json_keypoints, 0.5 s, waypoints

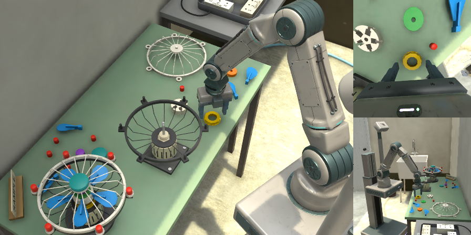R 494 28 37, 0 0 -100, -41 -91 0, 73. Base. Camera -213 714 1199, 51 -38 -77, -60 -80 0
{"arm": {"points": [493.7, 27.8, 156.9, 513.3, 70.1, 37.0, 475.0, -14.8, 36.9]}, "base": [0.0, 0.0, 0.000]}

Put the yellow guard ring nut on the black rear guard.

{"arm": {"points": [493.5, 28.3, 137.4, 514.9, 69.8, 17.5, 473.0, -13.5, 17.4]}}
